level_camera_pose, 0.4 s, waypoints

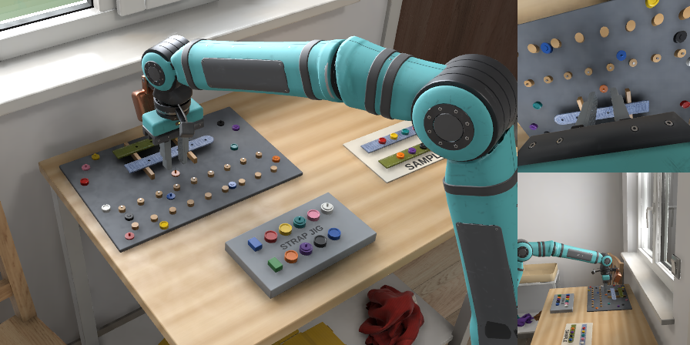R -130 875 1080, 0 100 0, -80 0 -60, 25. Base. Camera 923, 3 64 77, 100 -4 0
R468719520500600500420500440025 B500500500

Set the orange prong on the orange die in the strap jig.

R468725520500600500420500440025
